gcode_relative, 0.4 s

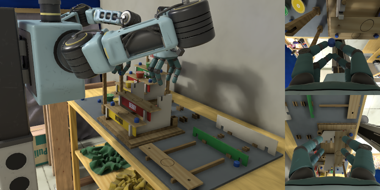R 404 -150 240, 0 0 -100, -100 1 0, 46, tips 19 -31 131, 19 31 131, -19 31 131, -19 -31 131. L 342 96 227, -27 1 -96, -1 -100 -1, 14, tips 19 12 130, 19 -17 130, -19 -5 131, -19 6 131. Base. Camera -164 -862 477, 53 79 -31, 84 -55 3

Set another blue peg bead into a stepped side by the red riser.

T1 G91 G1 X0.0 Y0.0 Z0.0 A0.0 B0.0 C0.0 S45.8
T2 G91 G1 X4.8 Y-12.2 Z-42.1 A0.0 B0.0 C0.0 S0.0
